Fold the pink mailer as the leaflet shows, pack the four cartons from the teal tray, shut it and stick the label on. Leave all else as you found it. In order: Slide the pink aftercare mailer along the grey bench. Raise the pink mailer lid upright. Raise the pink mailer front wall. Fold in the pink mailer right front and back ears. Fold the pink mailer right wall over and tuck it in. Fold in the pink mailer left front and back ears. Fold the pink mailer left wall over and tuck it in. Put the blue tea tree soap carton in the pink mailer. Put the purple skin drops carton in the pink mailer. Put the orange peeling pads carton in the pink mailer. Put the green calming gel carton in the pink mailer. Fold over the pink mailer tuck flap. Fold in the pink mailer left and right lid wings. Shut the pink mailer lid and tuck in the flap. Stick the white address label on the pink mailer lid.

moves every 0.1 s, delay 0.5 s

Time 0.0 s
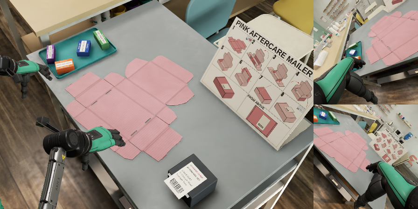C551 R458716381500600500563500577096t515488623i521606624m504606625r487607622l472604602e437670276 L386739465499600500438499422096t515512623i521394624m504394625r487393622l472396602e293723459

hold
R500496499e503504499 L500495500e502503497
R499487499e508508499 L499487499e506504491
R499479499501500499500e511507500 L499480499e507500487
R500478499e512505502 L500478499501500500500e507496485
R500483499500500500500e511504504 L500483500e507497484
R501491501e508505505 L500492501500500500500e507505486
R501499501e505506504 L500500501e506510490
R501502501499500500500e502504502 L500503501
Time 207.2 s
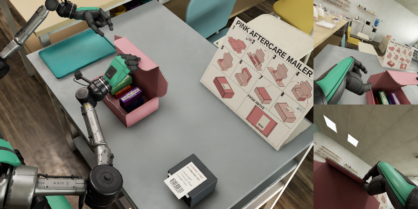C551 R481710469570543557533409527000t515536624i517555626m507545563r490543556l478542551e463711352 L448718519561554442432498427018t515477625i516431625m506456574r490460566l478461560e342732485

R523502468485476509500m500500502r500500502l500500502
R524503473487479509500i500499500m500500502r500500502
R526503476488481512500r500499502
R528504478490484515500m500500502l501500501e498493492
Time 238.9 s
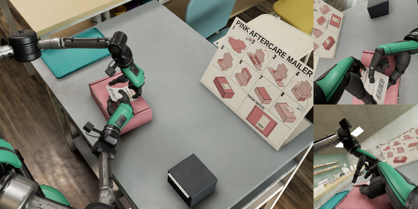C551 R462739454473518595582453532013t515527625i515567625m507543574r490540566l479539560e461712325 L470743462461591510411460523066t511518620i515419625m506456572r491460564l479460558e385697475

Rt500505500i501493500
Rt500505500i501493500 Li500498500
Rt500506499i501493499
Rt500506499i501494499
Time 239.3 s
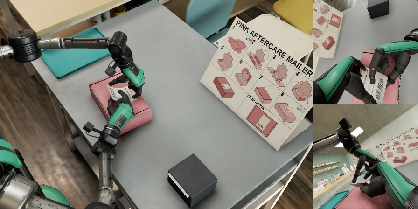C551 R462739454473518595582453532006t515532625i515563626m507544574r490540566l479539560e461712325 L470743462461591510411460523065t511518620i515419625m506456572r491460564l479460558e385697475

R499500500t500501499i500498499
Rt501505498i501494498m500500499l500500499
Rt501510496i502488495m500500497r500500497l500500497
R500500500t502514495i503486494l501500497
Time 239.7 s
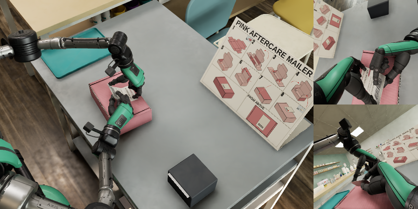C551 R462739454473518595582453532000t515538625i516554626m507544574r490540566l479539560e461712325 L470743462461591510411460523065t511518620i515419625m506456572r491460564l479460558e385697475

R499500499m500500497r500500497
Ri501488495m500500497r500500497l501501498
R499500499m500500497l501500498
Ri500488495m500500497r500500497l500500498
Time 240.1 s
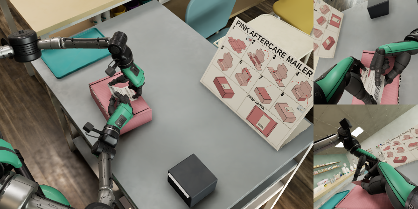C551 R461739454473518595582453532000t515540624i517552625m507544574r490540565l479539559e461713325 L470743462461591510411460523065t511518620i515420625m506456572r491460564l479460558e385697475

Rm500500497r500500497l500500498 L498499501500500499500
Rt504512495m500500497l500500498 L497492503499500496500
Rm500500497r500501498l500501498 L496485504498500493500
L496481505498499491500
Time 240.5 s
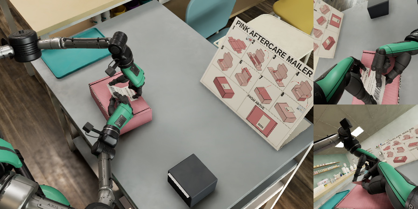C551 R461740454473518595582453532000t514541624i517551625m507544569r490540561l479540555e461713325 L470743462461591510411460523065t511518620i515420625m506456572r491460564l479460558e385697475

Rm500501498r499501499l500501499 L497484504498499492500
L498491502
R500500499t504513496r499501499l500501499
hold
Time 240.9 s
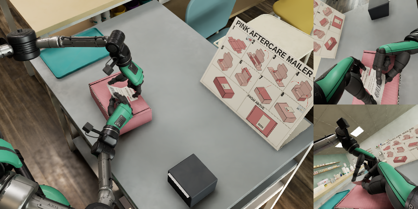C551 R461740454473518595582453532000t514541623i517551625m507544566r491540558l479540553e461713325 L469741462465593509410464523066t511518620i515418625m506456572r491460564l479460558e383698477

Rt504511496i501490496r500502499
Ri501491496
Rt504509497i501492497
Rt504505499i501496499
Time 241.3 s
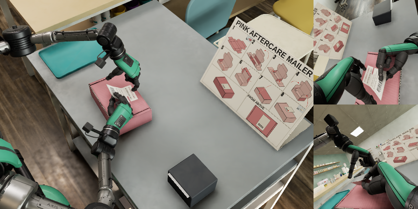C551 R461740454473518595582453532000t514541623i517551625m507545563r490541557l478541552e461713325 L468736464473596507407472523066t511518620i515418625m506456572r491460564l479460558e378698482

R499499499m500500501r500500501
Rl500500501
hold
hold
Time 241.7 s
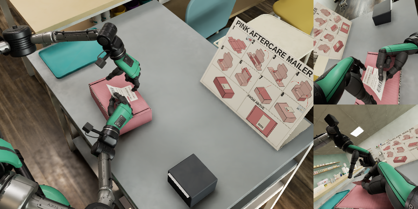C551 R461740454473518595582453532000t514541624i517551625m507545563r490543556l478542551e461713325 L468736464473596507407472523066t511518620i515418625m506456572r491460564l479460558e378698482

R500496500
R501494501
R501492501
R501493500
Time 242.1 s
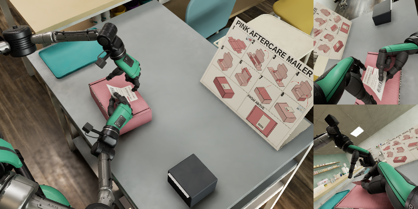C551 R461740454473518595582453532000t515541624i517552625m507545564r490543557l478542552e461713325 L468736464473596507407472523066t511518620i515418625m506456572r491460564l479460558e378698482

R500495500
hold
hold
hold
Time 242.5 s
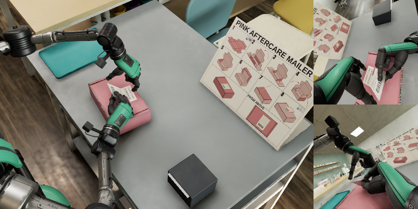C551 R461738454473518595582453532000t515541624i517552626m507545564r490543557l478542552e461712324 L468736464473596507407472523066t511518620i515418625m506456572r491460564l479460558e378698482

L490499515500499499500t504484504i500497500m500500502r500500502l500501502
L480499529499497497500t504478504
L474503534498493493500t503480502e462509528
L474508530499489489500t501490500
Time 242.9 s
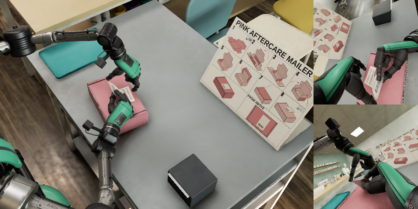C551 R462737454473518595582453532000t515540624i517552626m507545564r490543557l478542552e461712324 L468736464473596507407472523066t511518620i515418625m506456572r491460564l479460558e378698482

L477515522499485486500t501498501i501505501r500500499l500500499
L482519514498485485500t500497500i500500501r499500500l501500500
L488521506498490489500t500497500i500499500
R500499500 L495519502499496493500
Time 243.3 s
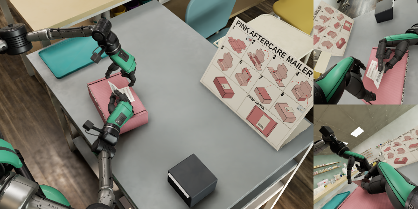C551 R462737454473518595582453532000t515540624i517552626m507545564r490543557l478542552e461712324 L463736471476597505405475520050t514501624i515415625m506456574r491460566l478461560e373700487

R504496502 L499512500
R508493504
R508492505t504506498m500500501r500500501 Li500499500
R507492504t503505498
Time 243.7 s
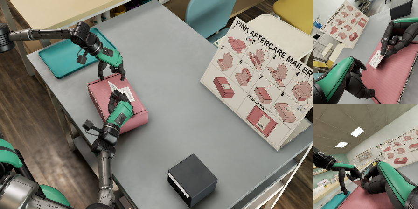C551 R461737454473518595582453532000t515540624i517552626m507545564r490543557l478542552e462712324 L455744479497600500400497500042t515493624i515416626m506456574r490460566l479461559e350708497

R504495503l501499501
R502498501
hold
hold
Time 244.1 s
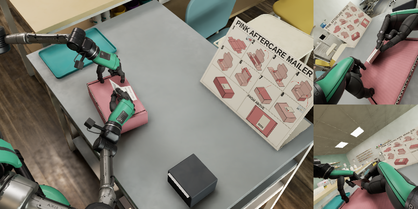C551 R464734455473518595582453532000t516540624i517552626m507545564r490543557l478542552e462711325 L454747479500600500400500499042t515492624i515415625m506456574r490460566l479461560e348710497

R497491498503501495500 Li500499500
R494483496506501489500 L500501500500501501500
R493489495505501489500 L500490499500505501500
R494499494504500493500 L501478498500510500500
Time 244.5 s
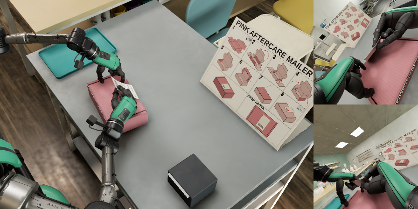C551 R465733456473518595582453532000t516540624i517552625m507545565r490543558l479541553e462711325 L454747479500600500400500499042t515492624i515415625m506456574r490460566l479461560e348710497

R495503493503500494500e499499499 L505474492500513500500
R495503493503500495500 L508479485500514500500
R495503493503500495500 L510482482500515500500
R495505493503500495500 L509486482500514500500
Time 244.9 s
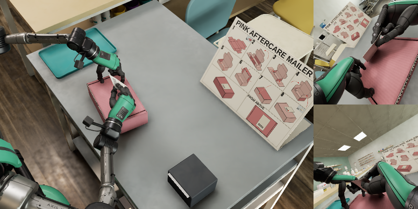C551 R463728455476515596577443529000t516540624i517552625m507545565r490543558l479541553e462710324 L454747479500600500400500501042t515492624i515414625m506456574r490460566l479461560e348710497

R497502496 L506491489500508500500
hold
L499499500
L499499500500500500500
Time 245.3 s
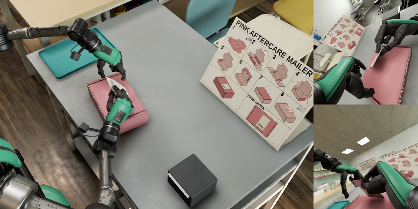C551 R461729452477513596572436526000t516540624i517552625m507545565r490543558l479541553e462710323 L457737475500600500402500520042t515492624i515414625m506456574r490460566l479461560e352706496

hold
L500500500
R500500500501499497500
R501501499502497491500
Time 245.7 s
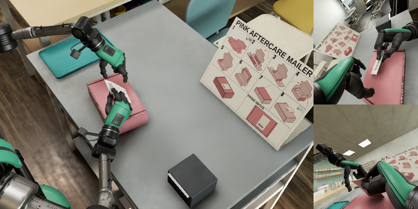C551 R460731451478512597570433525000t516540624i517552625m507545565r490543558l479541553e461711323 L459734471500600500404500530042t515492624i515414625m506456574r490460566l479461560e356705495

R502502499502496488500
R502503499502496487500
R501503499502497490500
R501501499501499495500
hold
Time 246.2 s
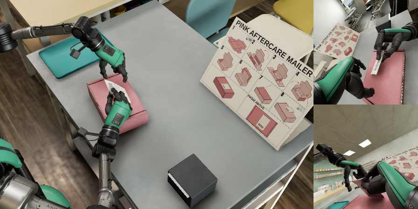C551 R460731451477512597568431525000t516540624i517552625m507545565r490543558l479541553e461711323 L459734471500600500405500530042t515492624i515414625m506456574r490460566l479461560e356705495

hold
hold
R500505501499500502500 L503500498502503504500
R500510501498500504500t501505499 L506500495504507508500
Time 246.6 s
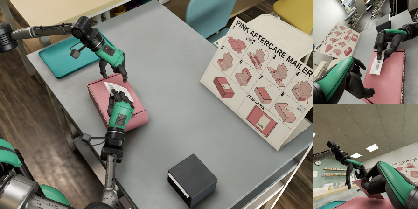C551 R461732450474513596554420526000t516540624i517552625m507545565r490543558l479541553e462711324 L459734471500600500405500530042t515492624i515414625m506456574r490460566l479461560e356705495

R498513499497500508500 L507500494504508510500
R496512497495500511500 L507501494504508510500
R495512497493500512500 L506501494504508510500
R496510498494500511500e500497496 L506502493505508510500
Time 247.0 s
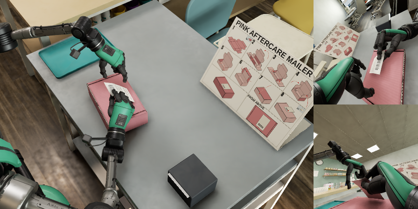C551 R461732450474514596554420526000t516540624i517552625m507545565r490543558l479541553e462711325 L459734471497600501405497531042t515492624i515414625m506456574r490460566l479461560e358705494

R497506499496500507500 L506511492505507509500
L506522491504506508500
L504524494502504504500
L501520497501502501500
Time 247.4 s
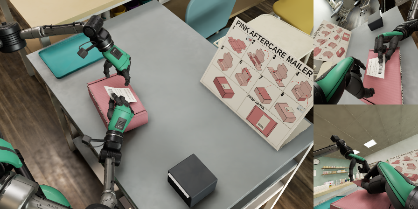C551 R460738450472516595565431531000t516540624i517552626m507545565r490543558l479541553e461712323 L462735469483598508411481542042t515492624i515414625m506456574r490460566l479461560e369700490

L499511499
Rt502506498i500494498 Li500499500
Rt502505498i500495498 L499504501
Rt503506498i501493497r500500499
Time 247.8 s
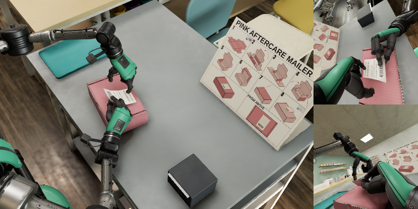C551 R459740449471518594569436533000t516540624i517552626m507545565r490543558l479541553e461712323 L464742466473595515418469548042t515492624i515414625m506456574r490460566l479461560e376700484

Rt502504499i500496499
Rt501501500i500499500r500500499
R501499500t500499500i500501500r500500501 Li500497501
Rt500499500i500501500 Li500496501
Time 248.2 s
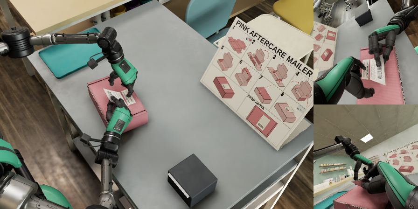C551 R459740449471518594569436534000t515540624i517552626m507545565r490543558l479541553e461712323 L464744466474595515418470549041t515492624i515416625m506456574r490460566l479461560e376701484

Rt500499500i499504500
Rt500499499i499505500
Rt501495500i499511500m500500501r500500501l500500501 Li500495500
Rt501488500i498517500m500499505r500498503
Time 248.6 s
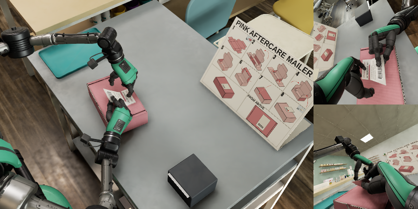C551 R459740449471518594569436534000t514539624i517551625m507545565r490542558l479541553e461712323 L464744466474595515418470549041t515492624i515416625m506456574r490460566l479461560e376701484

R500500500t502485500i499514499m500499507r500498504l500499502
Rt502486499 Li499494499
Rt504490499m500499503r500499503l500500502
Rm499500502r500500502l500500502
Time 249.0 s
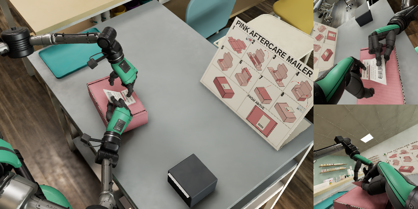C551 R459740449471518594569436534000t514536624i516554626m507545565r490542559l479541553e461712323 L464744466474595515418470549041t515492624i515416626m506456574r490460566l479461560e376701484

Rt506497500r500500502 Li499493499
Rt506499501m500500501r500500502l500500502
Rt500505501m500500501
Rt498507501l500500502 Li500494500
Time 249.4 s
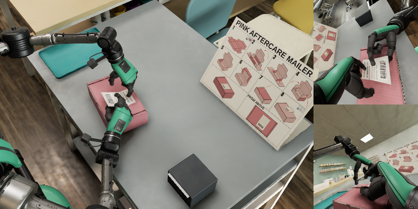C551 R459740450471518594569436533019t512521623i515567625m507543572r490540563l478540555e461712323 L464744466474595515418470549041t515492624i515416625m506456574r490460566l479461560e376701484

R502500501l501500501
Rt499503500l501499501
Li500493501
hold
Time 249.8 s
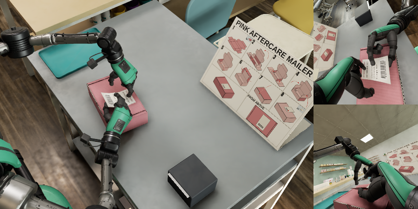C551 R459739449471518594569436533021t517520624i515568625m506543574r490540566l478540558e461712323 L463744466474595515418470549042t515492624i515415625m506456574r490460566l479461560e376701484

hold
hold
hold
Li500492499
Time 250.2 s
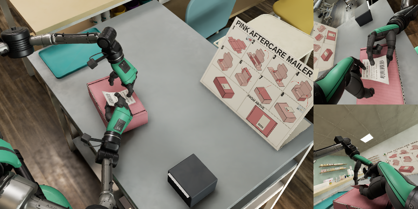C551 R459739449471518594569436534016t515525624i515568625m506543574r490540566l479539559e461711323 L464744466474595515418470549042t515492624i515415625m506456574r490460566l479461560e376701484

hold
R501500501
hold
hold
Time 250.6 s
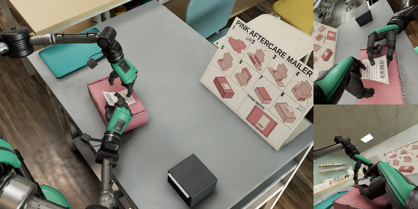C551 R459739449471518594569436534015t515525624i515568625m506543574r490540566l479539559e461711323 L464744466474595515418470549042t515492624i515415626m506456574r490460566l479461560e376701484

hold
R493499492 Li499492499
R488496482
R495490468
R505483458
R516478453 Li499492500
R524475451
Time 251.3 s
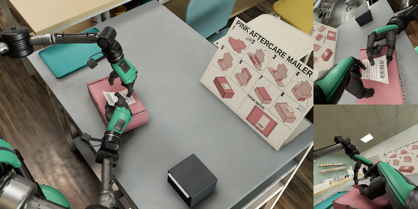C551 R459739450471518594569436534015t515525624i515568625m506543574r490540566l479539559e461712323 L463744466474595515418470549042t515492624i515415626m506456574r490460566l479461560e376701484

R532472450
R534472454501499500500 Li500491499
R523482472
R509494490
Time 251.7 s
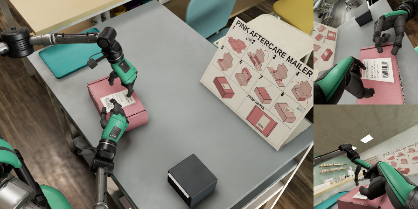C551 R458734434471518594569436533015t515525624i515568625m506543574r490540566l479539559e457703306 L463744466474595515418470549042t515492624i515415625m506456574r490460566l479461560e376701484

hold
R501500501500500500500
L500502500501499501500
L499494498500495501500
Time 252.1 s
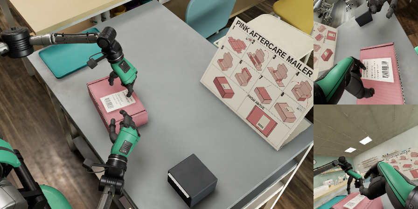C551 R470722414471518594569436533015t515525624i515568625m506543574r490540566l479539559e448692292 L463744466474595515418470549042t515492624i515415625m506456574r490460566l479461560e376701484

L497485496499489500500
R500500500 L495483493498480498500i500502500e491494510
L492488490497472498500i500507501
L490492488496469498500i500507501
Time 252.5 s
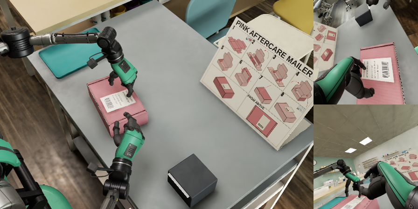C551 R471722414471518594569436533015t515525624i515568625m506543574r490540566l479539559e448692291 L463744466474595515418470549042t515492624i515414625m506456574r490460566l479461560e376701484

L491493488496469497500
L491494488496469497500
L491494489496471498500
L495496493497482499500
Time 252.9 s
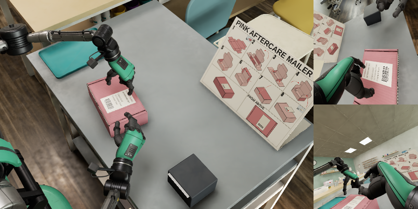C551 R471722414471518594569436533015t515525624i515568625m506543574r490540566l479539559e448692291 L462738463473596505407472524044t515492624i515410625m506456574r490460566l479461560e372700487

hold
L500500500500499500500
hold
hold
